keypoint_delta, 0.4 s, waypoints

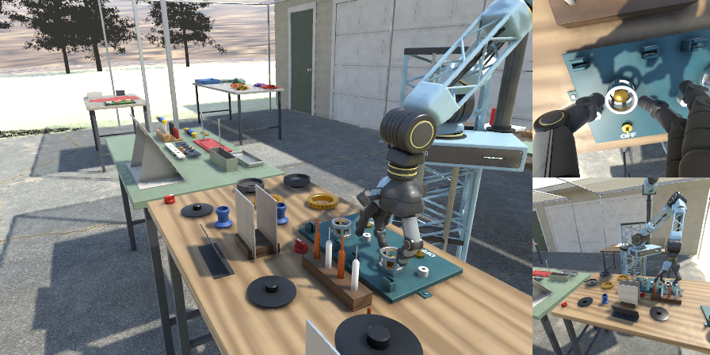R 279 436 730, -1 100 4, -27 -4 96, 52, tips 0 -38 175, 30 96 176, 0 37 178, -30 96 176. Base. Camera 1362, -1 33 94, 100 3 0

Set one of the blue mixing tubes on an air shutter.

R472412516502500495500499504t500498500i500522487m500501500r500522487 B500500500
